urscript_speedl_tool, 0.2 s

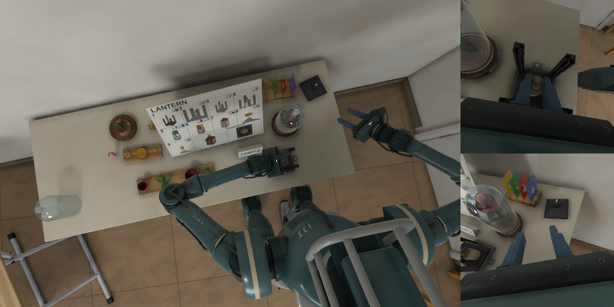R 441 977 252, -53 65 55, 72 0 69, 44. L 227 1080 93, 65 74 15, 21 2 -98, 19. Base. Camera 1922, 0 99 11, 100 0 0

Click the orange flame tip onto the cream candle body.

speedl(in_tool([0.005, 0.000, 0.005, 0.00, 0.00, 0.00]), a=5) # right
rq_move(161) # right
speedl(in_tool([0.000, -0.001, -0.006, 0.00, 0.00, 0.00]), a=5) # left
rq_move(192) # left
set_base([0.000, 0.000, 0.00])
